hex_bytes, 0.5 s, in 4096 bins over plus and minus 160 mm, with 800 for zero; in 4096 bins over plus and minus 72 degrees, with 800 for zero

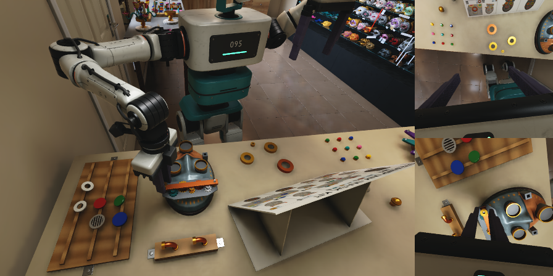R -106 490 303, 0 100 0, 32 0 95, 25. L 340 230 634, 0 100 0, -93 0 -38, 128. Base. Camera 610, 3 70 71, 100 -4 0

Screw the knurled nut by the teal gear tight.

8007FF8007F47FE2C6CD9800800800800800800000800800800
